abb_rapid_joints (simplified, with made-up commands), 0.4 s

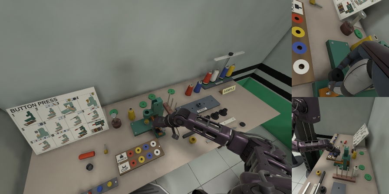R joints 28 50 -55 108 61 -49 -18, 413 -118 87, 0 0 -100, 48 88 0, 13, tips 13 21 104, 13 55 105, 5 38 53, -9 36 47, -18 35 43. Torso joints 781. Base. Camera 128 -13 700, 66 -9 -74, -14 -99 0
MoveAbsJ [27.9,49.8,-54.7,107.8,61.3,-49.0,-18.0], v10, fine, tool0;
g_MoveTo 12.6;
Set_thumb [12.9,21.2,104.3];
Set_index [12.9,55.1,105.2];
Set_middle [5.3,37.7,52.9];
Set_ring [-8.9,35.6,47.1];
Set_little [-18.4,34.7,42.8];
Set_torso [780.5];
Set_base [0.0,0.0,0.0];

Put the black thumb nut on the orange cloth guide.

MoveAbsJ [32.2,49.5,-56.9,101.7,75.3,-51.1,-38.0], v80, fine, tool0;
g_MoveTo 0.0;
Set_thumb [13.6,29.4,102.7];
Set_index [13.7,47.0,103.7];
Set_ring [-9.1,35.7,47.0];
Set_little [-18.0,34.7,42.7];
Set_base [-0.1,0.0,0.0];
